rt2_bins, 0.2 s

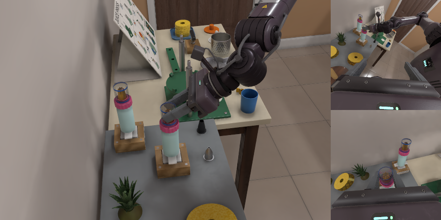R 517 -331 999, 79 -19 -58, -24 -97 -1, 36. L 309 47 1181, -5 -87 -50, -90 -18 40, 110. Camera 592 245 1497, -9 -76 -65, -98 16 -6

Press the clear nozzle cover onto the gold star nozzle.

0 129 128 123 128 128 128 197 128 128 128 128 128 128 0
